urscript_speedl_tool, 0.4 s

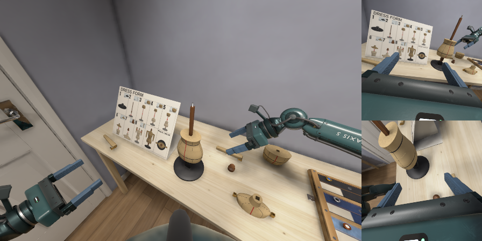R 205 377 351, -69 70 19, 41 16 90, 110. L -293 369 215, 57 4 82, 82 0 -57, 110. Base. Camera 556, 0 60 80, 100 0 0

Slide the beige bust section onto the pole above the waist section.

speedl(in_tool([-0.146, 0.135, -0.095, -0.13, 0.05, 0.11]), a=5) # right
rq_move(0) # right
speedl(in_tool([0.000, 0.000, 0.000, 0.00, 0.00, 0.00]), a=5) # left
rq_move(0) # left
set_base([0.000, 0.000, 0.000])
